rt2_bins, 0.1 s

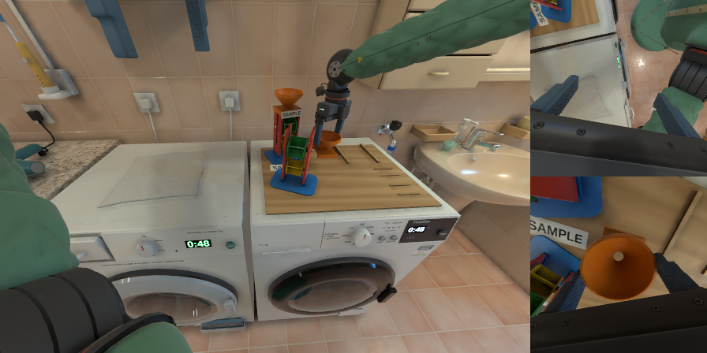R 752 37 971, 1 0 -100, 82 -57 1, 95. L 345 233 1240, 0 0 -100, -100 -1 0, 110. Head 21 37. Camera 141 35 1243, 74 28 -62, 36 -93 0

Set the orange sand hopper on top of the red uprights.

0 124 125 143 128 128 142 57 128 128 128 128 128 128 0 128 128
